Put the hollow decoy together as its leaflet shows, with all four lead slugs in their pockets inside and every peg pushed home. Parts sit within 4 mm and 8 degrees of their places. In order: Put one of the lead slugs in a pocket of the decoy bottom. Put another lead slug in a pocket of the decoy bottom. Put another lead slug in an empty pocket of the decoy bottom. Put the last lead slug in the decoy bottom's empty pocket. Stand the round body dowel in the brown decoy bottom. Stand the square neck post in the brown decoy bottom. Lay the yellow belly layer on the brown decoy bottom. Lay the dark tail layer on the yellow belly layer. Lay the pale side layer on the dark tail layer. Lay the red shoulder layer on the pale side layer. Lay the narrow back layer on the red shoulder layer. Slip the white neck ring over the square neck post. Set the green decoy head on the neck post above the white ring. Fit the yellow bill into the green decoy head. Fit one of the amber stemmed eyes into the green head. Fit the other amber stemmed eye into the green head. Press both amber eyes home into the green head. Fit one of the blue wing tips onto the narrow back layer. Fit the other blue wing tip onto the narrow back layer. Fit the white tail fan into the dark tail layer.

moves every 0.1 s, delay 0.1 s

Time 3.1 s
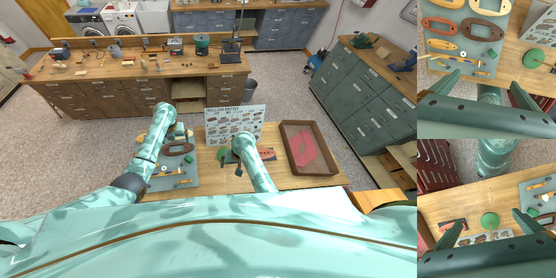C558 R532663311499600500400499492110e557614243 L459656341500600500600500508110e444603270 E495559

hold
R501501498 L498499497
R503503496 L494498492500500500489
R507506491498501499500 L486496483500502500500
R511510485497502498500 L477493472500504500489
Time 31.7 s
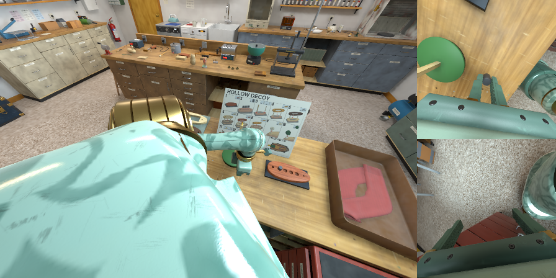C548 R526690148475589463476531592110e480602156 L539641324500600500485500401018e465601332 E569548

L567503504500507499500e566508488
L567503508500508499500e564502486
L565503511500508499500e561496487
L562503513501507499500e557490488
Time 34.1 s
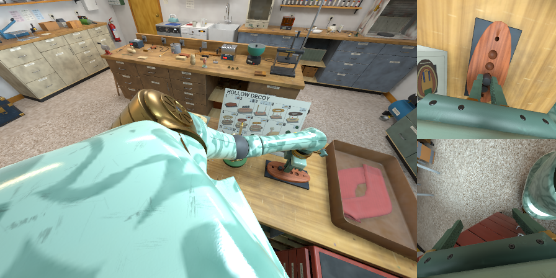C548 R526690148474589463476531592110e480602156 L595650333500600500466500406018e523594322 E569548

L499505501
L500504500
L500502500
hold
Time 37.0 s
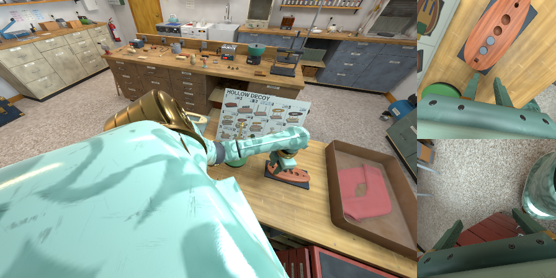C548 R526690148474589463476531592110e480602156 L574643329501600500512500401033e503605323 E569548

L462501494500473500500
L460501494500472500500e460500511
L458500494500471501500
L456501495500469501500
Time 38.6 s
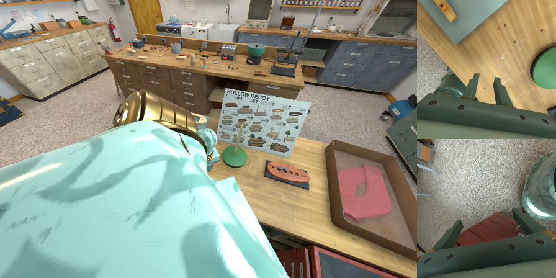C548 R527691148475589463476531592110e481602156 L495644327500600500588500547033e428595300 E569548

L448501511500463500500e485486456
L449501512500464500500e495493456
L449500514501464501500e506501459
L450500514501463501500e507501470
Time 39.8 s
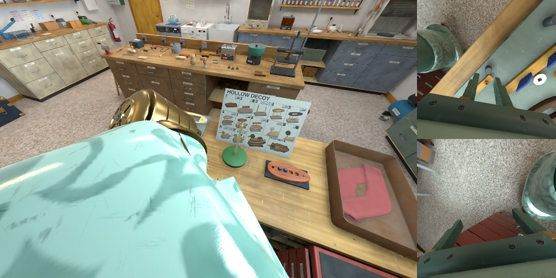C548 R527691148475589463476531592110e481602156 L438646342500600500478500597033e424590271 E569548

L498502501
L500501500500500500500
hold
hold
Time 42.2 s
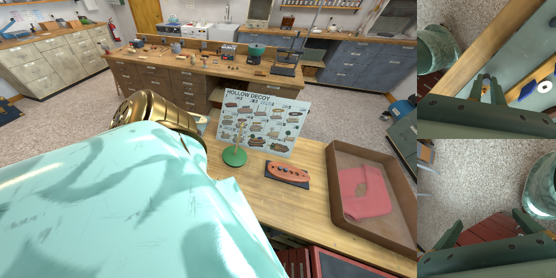C548 R527690148475589463476531592110e481602156 L437651342501600499479501598018e426593271 E569548

L542477497500520500500
L555483496499529500500e496500518
L561488496499533500500
L564491496500534499500
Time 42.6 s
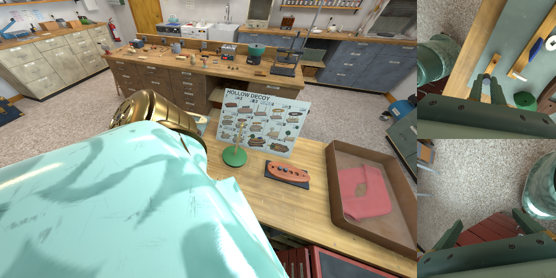C548 R527691148474589463476531592110e481602157 L456642341500600499511501599018e423591275 E569548

L564492496500535499500e505508541
L563491496499535500500e510509550
L563490496499534500500e515507558
L564490496499534499500e522506562
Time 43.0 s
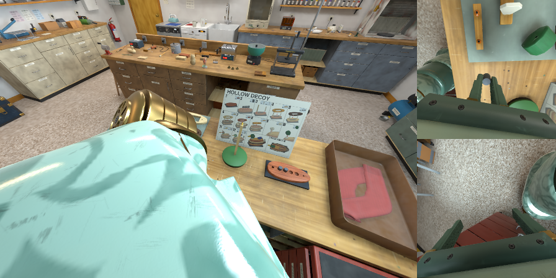C548 R527691148474589463476531592110e481602157 L483638339499600500558501581018e425594293 E569548

L564491496499534499500e529505563
L563491496500534499500e537496569
L562490496500534499500e543491567
L561490496499534499500
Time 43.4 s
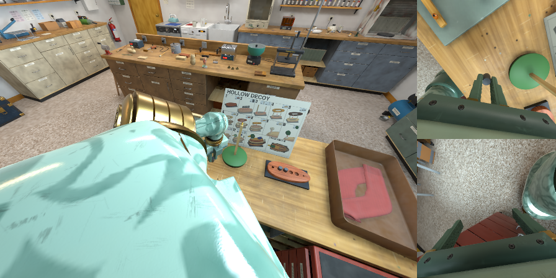C548 R527690148474589463476531592110e481602156 L509634337499600500590501543018e437595320 E569548

L560490496499533499500e556491547
L559491496499531499500e559495534
L559491497500531499500e560497524
L560491497500532499500
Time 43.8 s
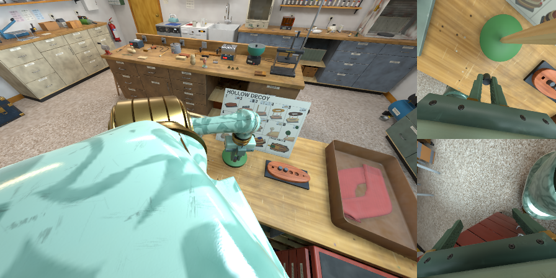C548 R526690148474589463476531592110e480602156 L534631335499600500600501497018e461592341 E569548

L561490496499533499500e563498507
L562490496499534499500e563499499
L562490496500533499500e561497495
L560492496500532499500e558497489
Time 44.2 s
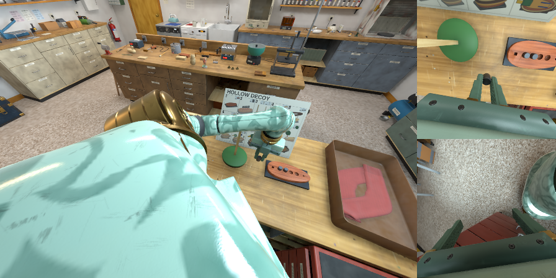C548 R526690148474589463476531592110e480602156 L560627334499600500586501450018e487591345 E569548

L554495496500529499500e551498483
L547498496500526499500e543495484
L538501497500521499500e533495486
L531504499500517499500
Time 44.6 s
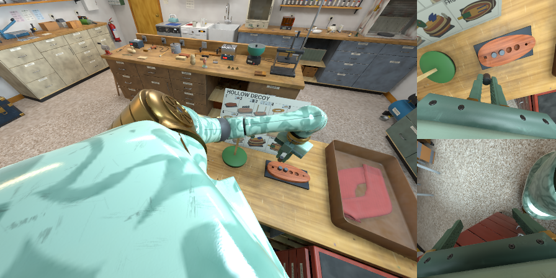C548 R526690148474589463476531592110e480602156 L581626332499600500559501420018e510589339 E569548

L526506498500514499500
L524508498500514499500
L524513498500515499500
L523517498500515499500
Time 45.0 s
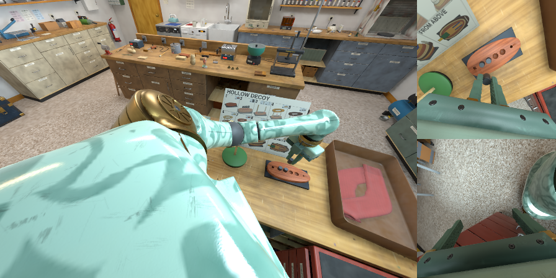C548 R526690148474589463476531592110e480602156 L592629331499600500540500409018e520588333 E569548

L520523499500515499500
L517527499500514499500
L512528499501510499500
L507525500501506499500
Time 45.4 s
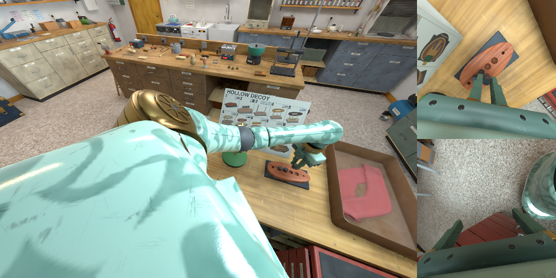C548 R526690148474589463476531592110e480602156 L600640331499600500521500402018e527588327 E569548

L503519500
L502513500
L501507500
L500503500
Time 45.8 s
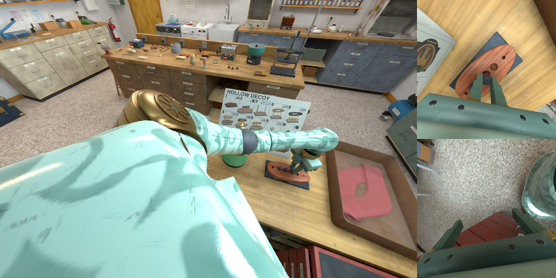C548 R526690148474589463476531592110e480602156 L601647330500600500517500402018e529588324 E569548

hold
hold
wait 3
L500500500
L501503501
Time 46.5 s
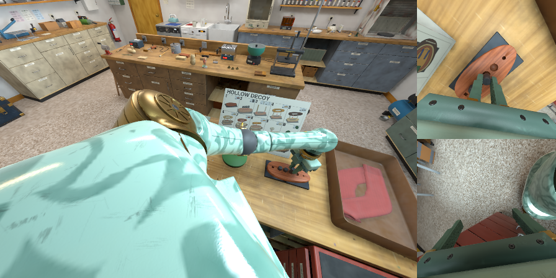C548 R526690148474589463476531592110e480602156 L601648331500600500518500402018e529588324 E569548

L501505500
L500505500
L499505500
L499505500
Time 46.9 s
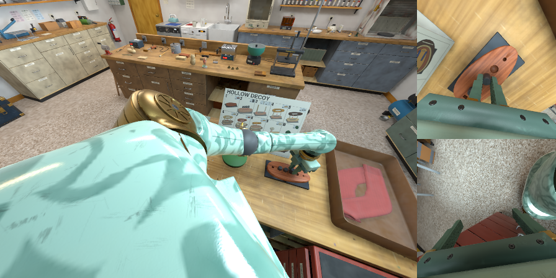C548 R526690148474589463476531592110e480602156 L601650331500600500518500402018e529588323 E569548

L500505500
L500505500
hold
hold
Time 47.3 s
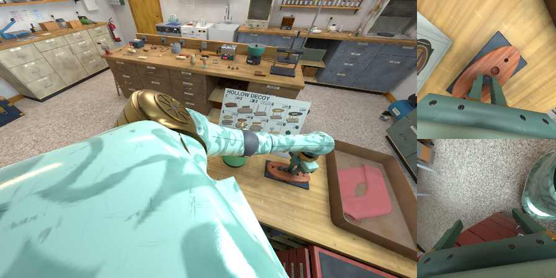C548 R526690148474589463476531592110e480602156 L601652331500600500518500402018e530588322 E569548

L500500500499500500510
hold
L500500500
hold
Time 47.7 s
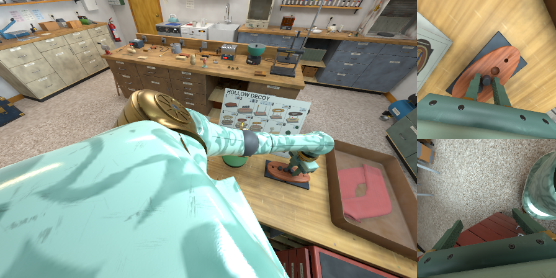C548 R526690148474589463476531592110e480602156 L602652331500600500518500402028e530588322 E569548

L500498500
L500491500
L497484500
L488480499500499500500
L477481499500496500506
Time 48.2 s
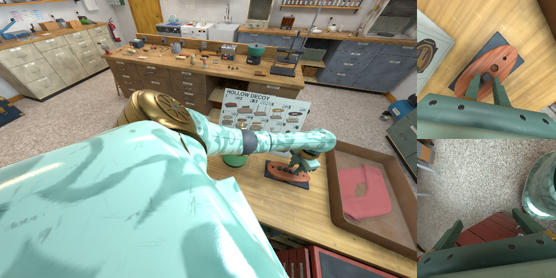C548 R526690148474589463476531592110e480602156 L600648331500600500518500402028e529588324 E569548

L464487498500491500500
L452493497500486500500
L444498497500483501500
L440500497500482501500
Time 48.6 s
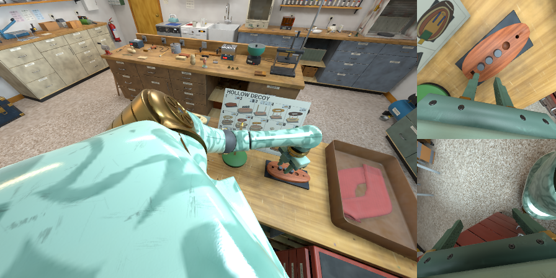C548 R526690148474589463476531592110e480602156 L584643330501600500532500405034e514595330 E569548

L436501497500480501500
L433501497499479501500
L432501498499478501500e435494516
L432501499499479501500e435488512
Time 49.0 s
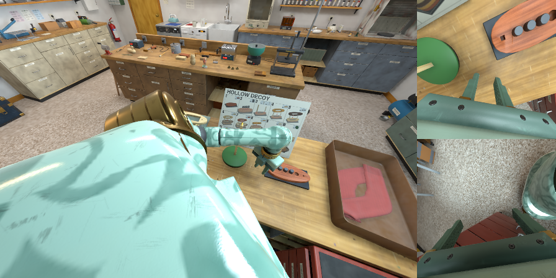C548 R526690148474589463476531592110e480602156 L560643329501600500555500417034e488597338 E569548

L433500500500479501500e436481511
L436500501500480501500e438475508
L441501503499481501500e443472505
L446501504499483501500e448470501
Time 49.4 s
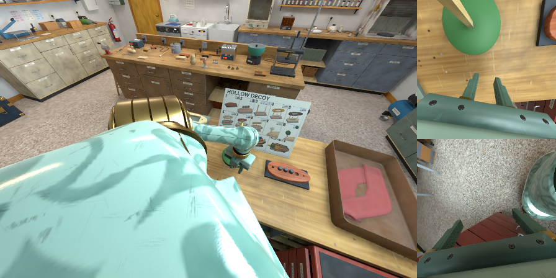C548 R526690148474589463476531592110e481602156 L530643329501600500580499440034e461590343 E569548

L450501504500485501500e453471496
L453500504500485501500e455475488
L453500504500485501500e453479479
L450501506500484500500e452482467
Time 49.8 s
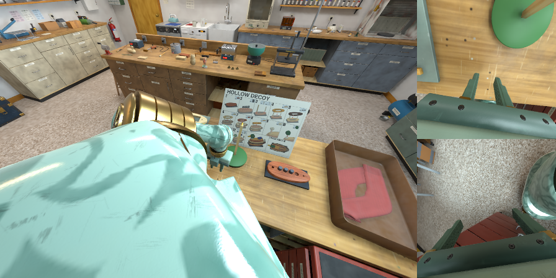C548 R526691148474589463476531592110e481602156 L508643331501600499592499460034e439578340 E569548

L444501508500482501500e448489448
L438500510501481501500e452503422
L437500512501481501500e465514408
L437501512501480501500e483518410
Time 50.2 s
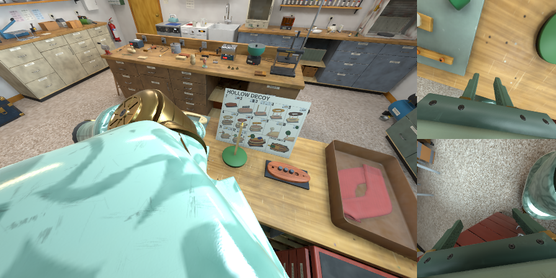C548 R527690148475589463476531592110e481602156 L484643335501600500599499486034e418574318 E569548

L437502513500480501500e499520420
L436502514500479501500e511523433
L435502515500479501500e518525450
L434502516500478501500e520523469
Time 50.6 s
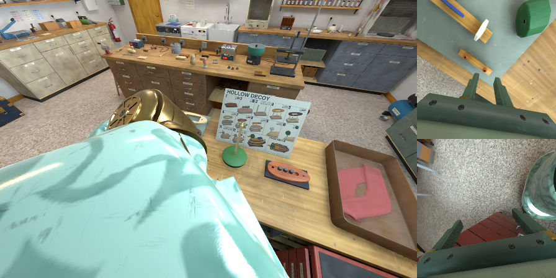C548 R527691148475589463476531592110e481602156 L457643341501600500599499516034e415582284 E569548

L434502518500478501500e512513487
L436503519500479500500e502503502
L437503521500479500500e496497512
L438502522500479500500e495496518
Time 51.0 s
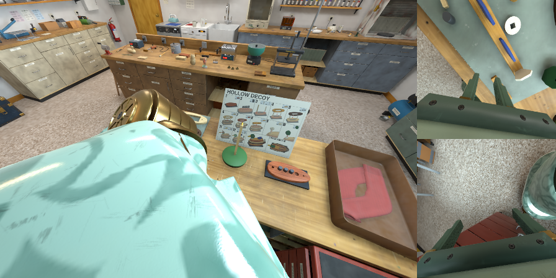C548 R527690148475589463476531592110e481602156 L429643349500600500589500546034e419586277 E569548

L442502521500481500500e495496522
L448504519500485501500e496497523
L459505515500491501500e498498521
L472506510500496500500
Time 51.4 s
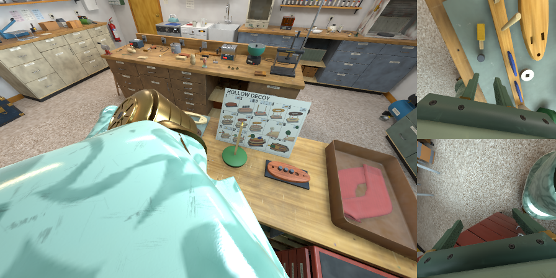C548 R527690148474589463476531592110e481602156 L404644358500600500575500567034e417584286 E569548

L484507506
L492508504
L496506502
hold
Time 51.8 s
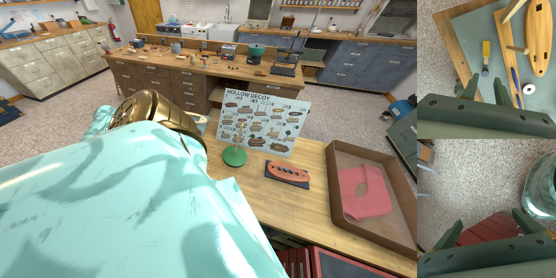C548 R526690148474589463476531592110e480602156 L397647361500600500573500568034e416584291 E569548

hold
hold
hold
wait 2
L500507498
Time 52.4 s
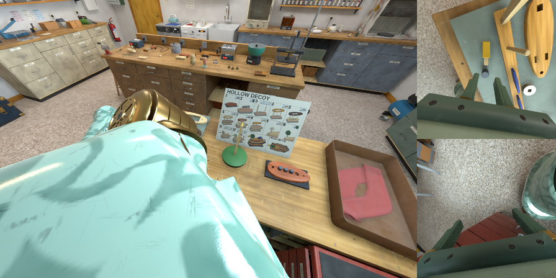C548 R526690148475589463476531592110e480602156 L397647361500600500573500568034e417584292 E569548

L499513497500499500500
L499517498
L500518500
L501514500
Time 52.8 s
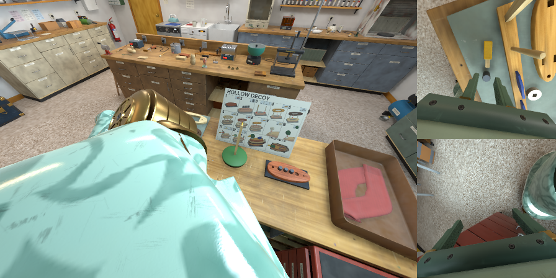C548 R526690148475589463476531592110e480602156 L397653360500600500573500569034e418586292 E569548

L500507500
L500502500
hold
L500499500500500500467
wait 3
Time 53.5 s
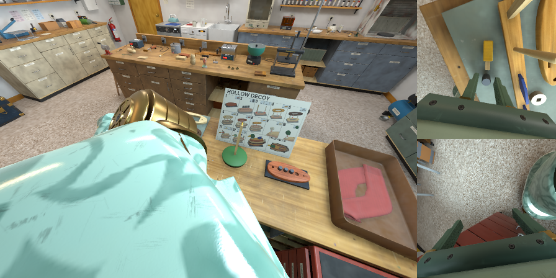C548 R526690148474589463476531592110e480602156 L397656360500600500573500569034e419587293 E569548

hold
L501500500
hold
hold
hold
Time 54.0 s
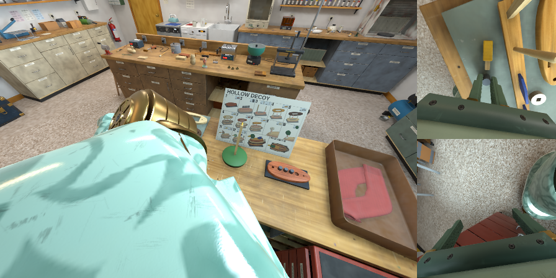C548 R526690148474589463476531592110e480602156 L397656360500600500573500569018e419587293 E569548

hold
L500493500
L502484499500501500500
L511474496500503500500
L522469491500506500500e494492483
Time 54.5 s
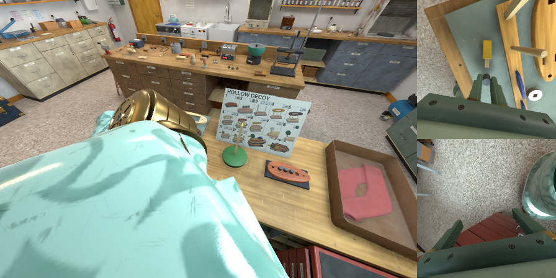C548 R527690148475589463476531592110e481602156 L398651360500600500573500568018e418586291 E569548

L538475486499513499500e497496478
L550484482499519499500e500499476
L559492479499522500500e503502477
L562496478499524500500e505504480
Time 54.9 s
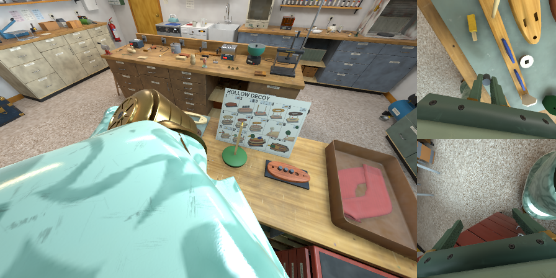C548 R527690148475589463476531592110e481602156 L415642354500600500586500551018e417584283 E569548

L564499478499525499500e506506485
L564500478499525499500e506506491
L565500479499526499500e506507497
L566499480499526499500e506509504
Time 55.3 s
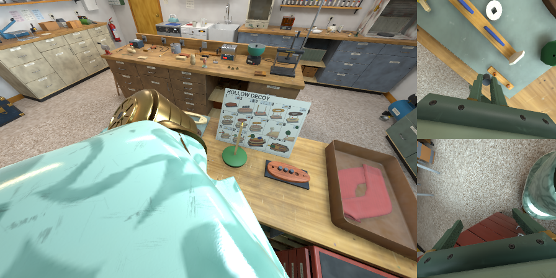C548 R527690148475589463476531592110e481602156 L439641345499600500598501522018e419587276 E569548

L566499482499525499500e507511513
L566499484499525499500e508513521
L567499485500525499500e511515530
L566499486500525499500e515516538
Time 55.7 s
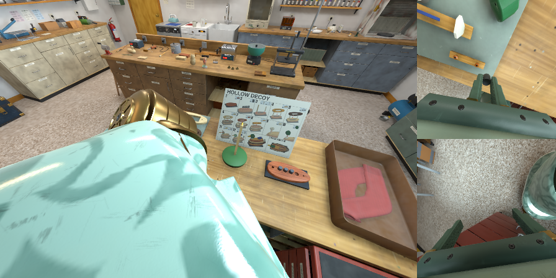C548 R526690148474589463476531592110e481602156 L470641337499600500598500480018e423591280 E569548

L566499487499525499500e521518545
L566499488499525500500e528518551
L566499490500525500500e536517554
L566498491500525499500
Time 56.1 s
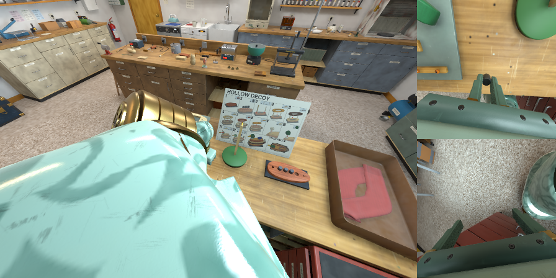C548 R527691148474589463476531592110e481602156 L498641331499600500584501446018e431599299 E569548

L566498492499525499500e548506560
L566498493499524499500e555503555
L565498495500524499500e560500547
L564498496500524499500e563502530
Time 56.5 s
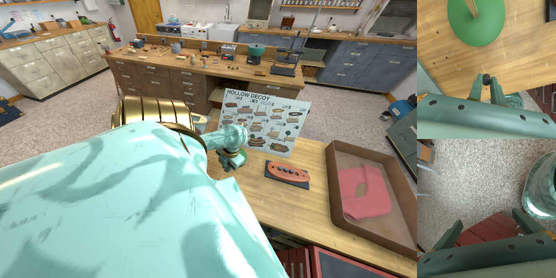C548 R527690148475589463476531592110e481602156 L525640328499600500560500420018e452602323 E569548

L565498498499524499500e565500521
L567498498499524499500
L566498500500524499500
L564498501500524499500
